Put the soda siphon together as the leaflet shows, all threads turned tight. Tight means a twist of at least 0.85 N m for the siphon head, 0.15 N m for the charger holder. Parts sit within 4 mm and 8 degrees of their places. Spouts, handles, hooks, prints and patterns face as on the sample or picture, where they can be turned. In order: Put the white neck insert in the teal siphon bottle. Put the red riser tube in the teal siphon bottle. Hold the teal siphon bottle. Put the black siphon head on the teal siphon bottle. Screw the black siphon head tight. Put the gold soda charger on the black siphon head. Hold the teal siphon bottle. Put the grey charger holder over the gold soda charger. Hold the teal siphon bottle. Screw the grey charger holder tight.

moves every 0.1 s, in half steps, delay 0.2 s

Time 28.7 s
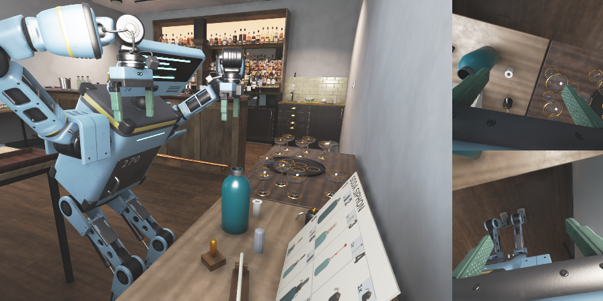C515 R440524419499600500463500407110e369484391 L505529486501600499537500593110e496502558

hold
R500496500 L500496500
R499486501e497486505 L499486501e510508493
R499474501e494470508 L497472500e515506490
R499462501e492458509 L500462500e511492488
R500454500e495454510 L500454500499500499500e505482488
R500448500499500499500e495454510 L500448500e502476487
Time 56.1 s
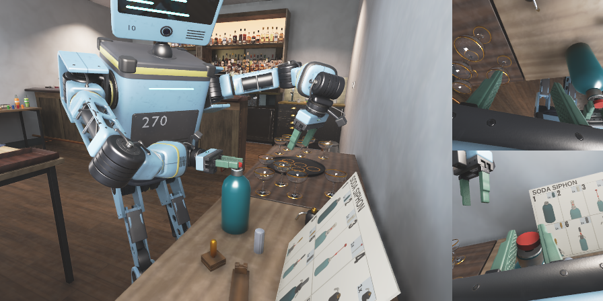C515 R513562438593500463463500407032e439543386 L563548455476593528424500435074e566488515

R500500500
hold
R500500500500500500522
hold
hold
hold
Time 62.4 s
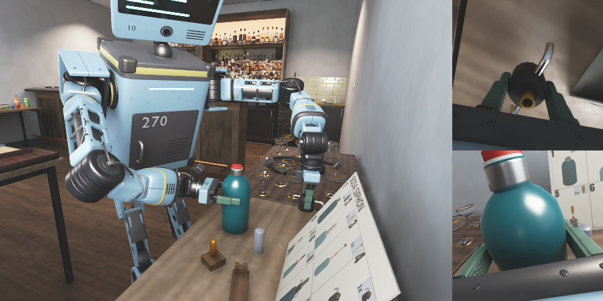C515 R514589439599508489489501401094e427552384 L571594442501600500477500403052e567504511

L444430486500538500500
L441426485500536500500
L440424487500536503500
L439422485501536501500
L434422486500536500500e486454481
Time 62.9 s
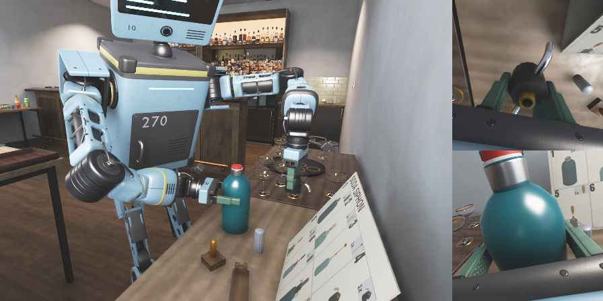C515 R514589439599508489489501401094e427552384 L556575438501600500445500416052e566494510

L430426488500538500500
L428436492500538500500
L425448497500536500500
L419468505500536503500
L416486514500536503500
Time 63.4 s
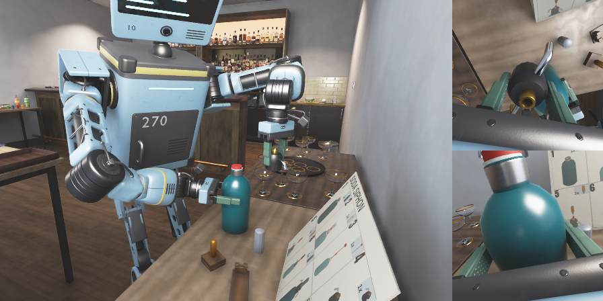C515 R514589439599508489489501401094e427552384 L538555435501600500419500441052e563483505

L420500515500532500500
L428506516500528500500
L448506514500520500500
L468504510500514500500e494496487
Re504496499 L486502505e496494496
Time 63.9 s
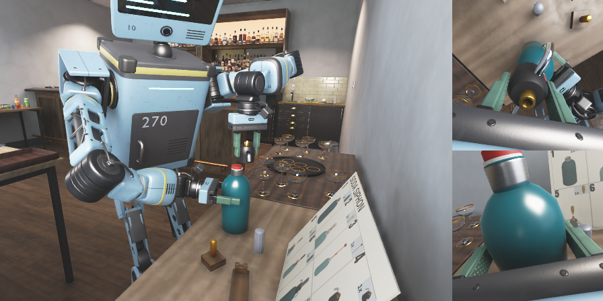C515 R514589439599508489489501401094e427552384 L516552437500600500405500469052e559480499

Le499498499
L499496499499500501500
hold
hold
L499504501
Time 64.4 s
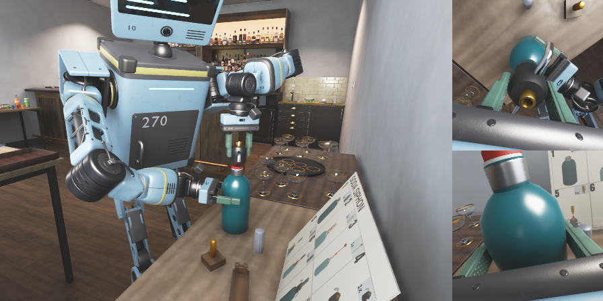C515 R514589439599509489489500401094e428551384 L512553438500600500403500475052e558480497

L497514503
L494520503
L496520501
L499520501
L500520500
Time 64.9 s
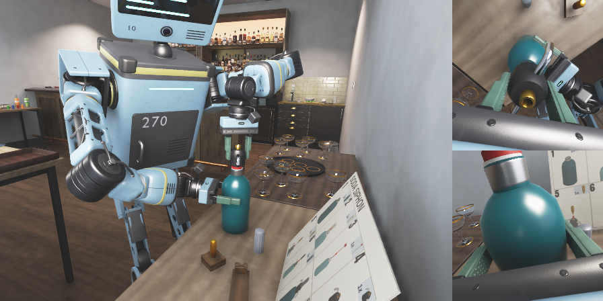C515 R514589439599508489489501401094e427551384 L511556439500600500403500475052e559481496

L500518500
L500514500
hold
hold
R501500501
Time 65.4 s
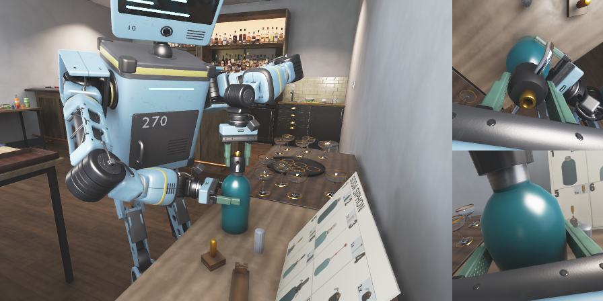C515 R514589439599509489489501401094e427551384 L511561439501600500403501475052e559484495

hold
L500504500500506503500
L500504500500542503500e501504501
L500504500500582503500
L500504500500598503500
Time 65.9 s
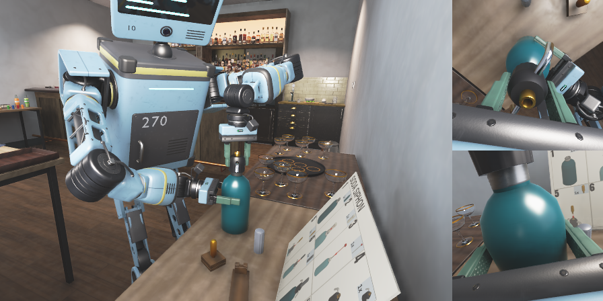C515 R514589439599509489489501401094e427551384 L511561439501600500402501481052e559484495

L500504500500602503500e504514502
L500504500501602501500
L500504500501602501500
L500504500503604503500e501512499
L500504500503604503500
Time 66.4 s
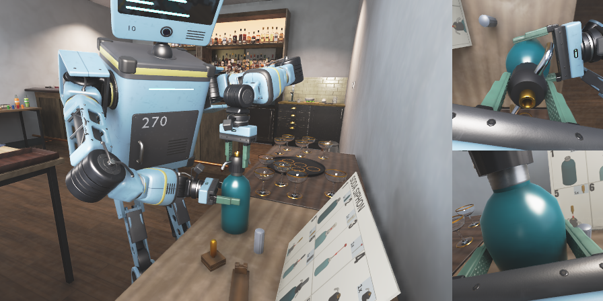C515 R514589439599509489489501401094e427552384 L511561439501600499425501566052e560486495

L499504501501602501500
L499504501501602501500e501510499
L500504500501602501500
L500504500503602500500
L500504500503602500500e499508496
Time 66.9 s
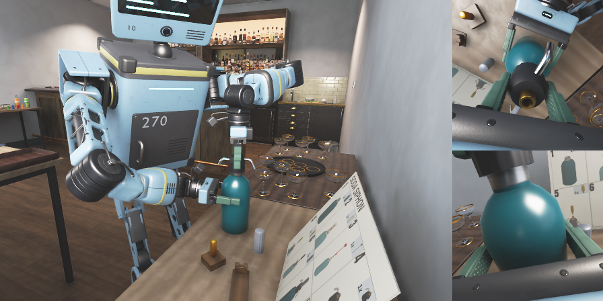C515 R514589439599509489489501401094e427551384 L511561439500600499511501599052e560488496

L500504500503602500500
L500504500503602500500
L500504500503602500500e499504496
L500504500503604500500
L500504500501604499500
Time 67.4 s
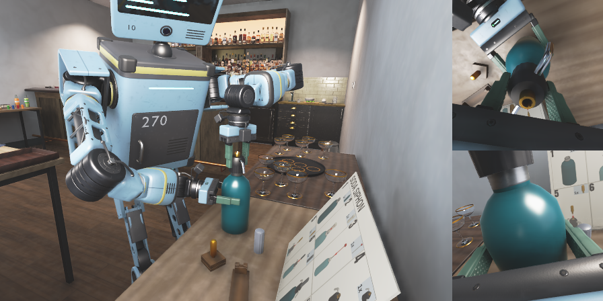C515 R514589439599509489489501401094e427551384 L511561438500600499587501549052e561491496

L500504500501602499500
L500504500501594499500e499502496
L500504500501560499500
hold
hold
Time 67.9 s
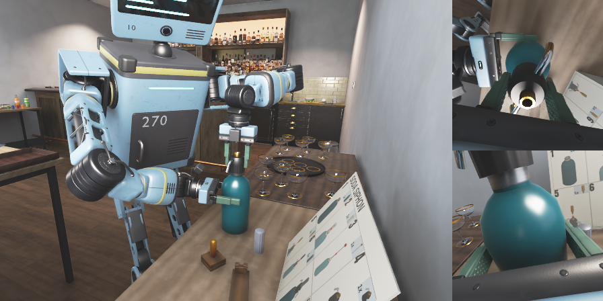C515 R514589439599509489489501401094e427551384 L511561439500600499593500463052e561492496

L500504500501502499500
hold
hold
L500506500501500499516
hold
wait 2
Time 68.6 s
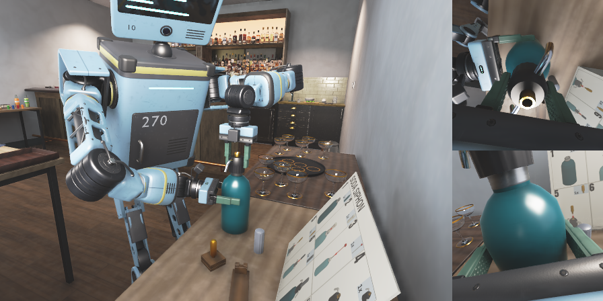C515 R514589439599509489489501401094e427551384 L511562439500600499591500459054e561492496

L501496501
L501478501500492500500
L500462500500484500500
L500460500500474500500
L500466500500460500500
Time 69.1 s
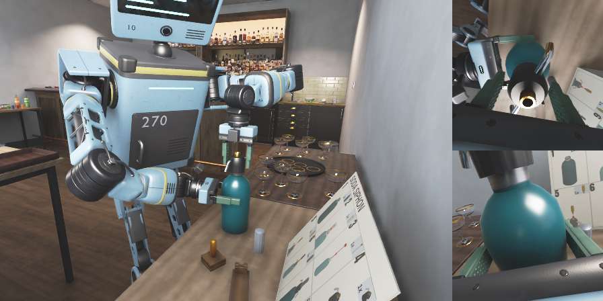C515 R514589439599509489489501401094e427551384 L511560439500600500592500461068e561491496

L500480500500434500500e497480503
L500494500500410500500e497480503
L500500500500400500500
L500500500501398499500
L501502501501398499500e496486498
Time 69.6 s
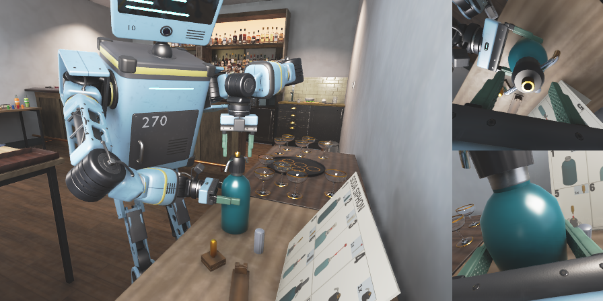C515 R514589439599509489489501401094e427551384 L511553439500600500599500511068e560486497

L501500501500398500500
L500500500500396500500
L500500500500396500500e494482500
L500500500500398500500
L500500500500398500500
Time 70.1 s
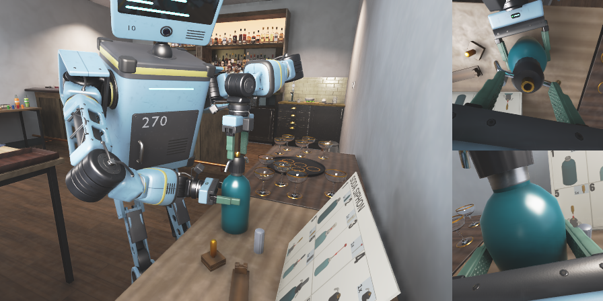C515 R514589439599509489489501401094e427551384 L511553439500600500547500588068e560483497

L500500500501398499500
L500500500501398499500e493480498
L500500500500396500500
L501500501499396499500
L501500501499398499500e490482498
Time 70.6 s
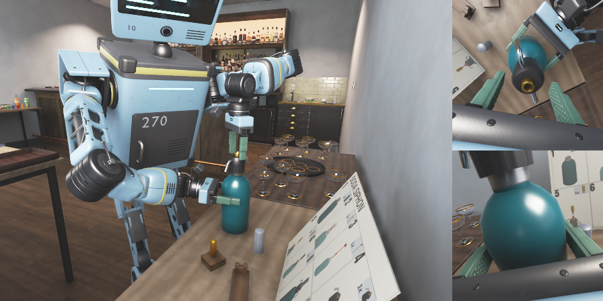C515 R514589439599509489489501401094e427551384 L511553438500600500454500589068e558479496

L500500500500398500500
L500500500500398500500e489476499
L499500501501398499500
L499500501501396499500
L500498500500396500500
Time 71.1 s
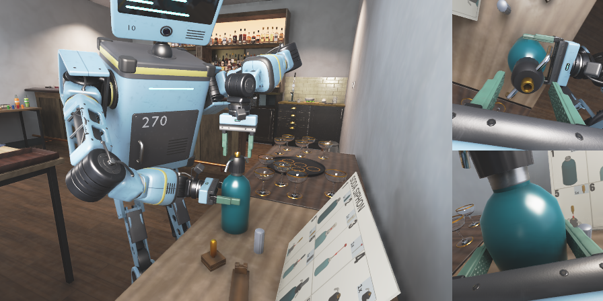C515 R514589439599509489489500401094e428551384 L511553438500600500401500511068e556473496

L503500500500398500500e489478499
L501500501500398500500
L500500500500398500500
L499502501501398499500e482474495
L500500500501396499500
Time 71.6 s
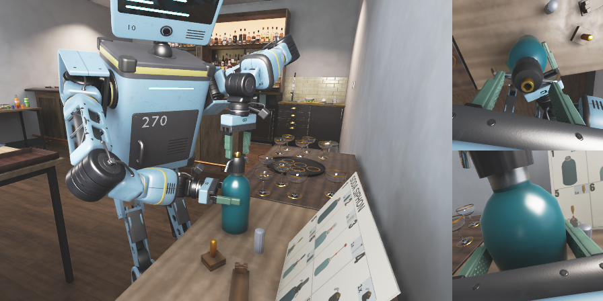C515 R514589439599509489489500401094e427551384 L511553438500600500435499424068e553468496

L500502500500402500500
L500518500500424500500
L501534501501450499500
L500538500500468500500
L500532500500478500500
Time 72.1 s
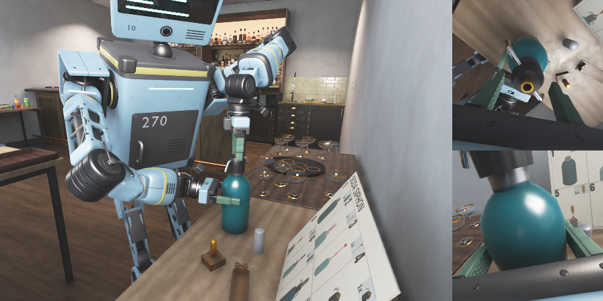C515 R514589439599509489489500401094e427551384 L511555439500600500518500402068e549462494

L500518503
L499506501500498500500
L500500500
L500500500500500500460
L500500500500500500460
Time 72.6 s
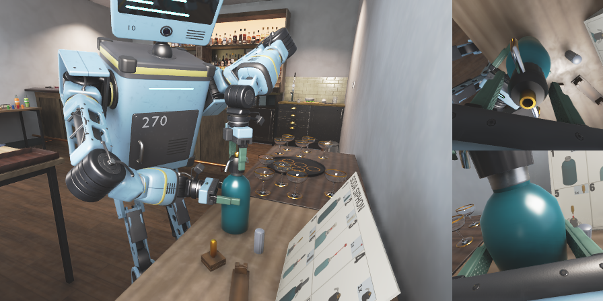C515 R514589439599509489489501401094e427551384 L511561439500600500535500406068e548464491

L500500500500500500460
L500500500500500500460
L500500500500508500490
L500500500500544500490
L501500501499582501490e511512506
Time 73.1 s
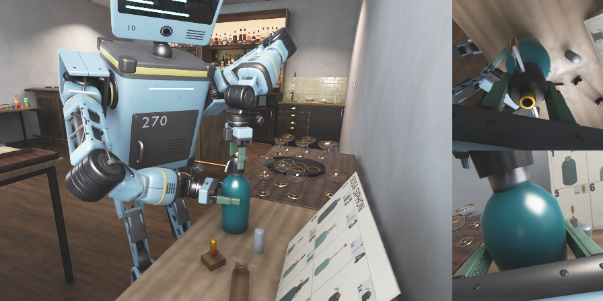C515 R514589439599509489489501401094e427551384 L511562438500600500535500406051e548464491

L501500501499600501500
L500500500499604501500
R500500500500500500500 L500500500499604501500
L500500500499604501500
L499500499500604503500e511518503
